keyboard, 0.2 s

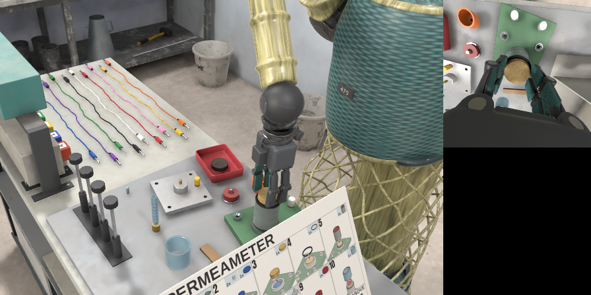R 136 686 780, -1 100 0, 43 0 -90, 48. Base. Camera 840, 2 59 81, 100 -4 0

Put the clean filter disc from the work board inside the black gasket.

> f5 w1 x3
